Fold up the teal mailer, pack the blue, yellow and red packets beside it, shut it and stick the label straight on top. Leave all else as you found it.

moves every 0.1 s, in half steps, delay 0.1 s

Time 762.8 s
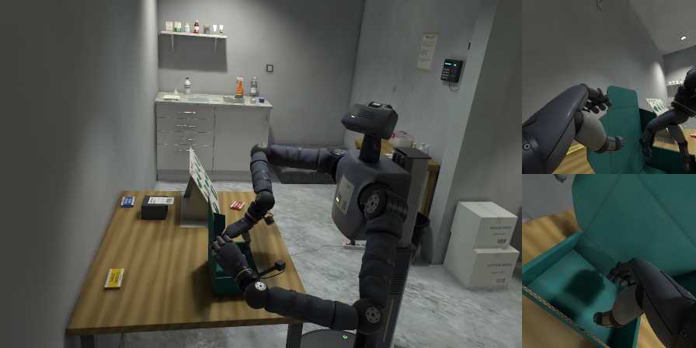C520 R490696570500600501406500467066t515506625i521587625m504587626r488588621l473588610e508623657 L484663528475530592559580490061t515491625i521416626m503415626r487415622l472414609e586680478

R495588502500506500500 L473476499537484499500e490548565
R497568501 L473478499535486498500e490542565
R500548500 L475478500533486497500e489538567
R502530501 L484486500522490498500e492526548
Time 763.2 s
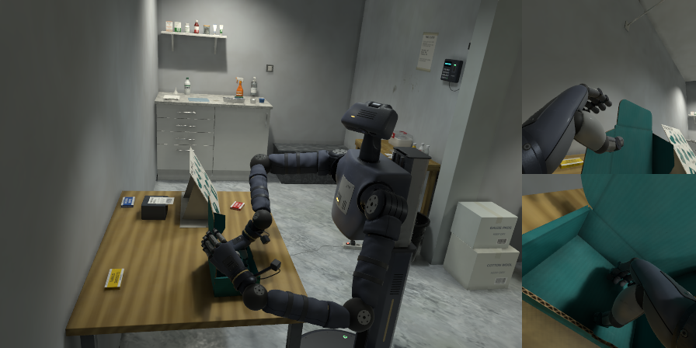C520 R488711570499600500405500470067t514505625i521587625m504586625r488588621l473588610e509634653 L478656528465506593560578518061t515491625i521416626m503415626r487415622l472414609e585690491

Rt501502500 Le497512519
Rt502502500
Rt502503500m500502501
R504530505m501503501
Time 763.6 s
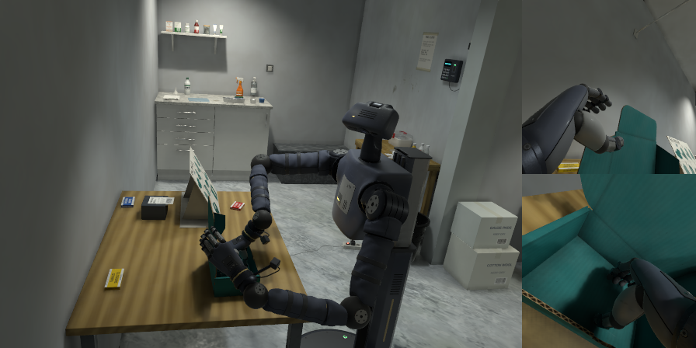C520 R488711570499600500405499470067t514504624i521587625m504586625r488588621l473588610e509634653 L477655528462500592559577525061t515491625i521416626m503415626r487415622l472414609e584693497

Rt503504500
Rt503505500m501503501 L494502499
Rm501503501 L492500498
Rt503505501
Rt503505501m501503501
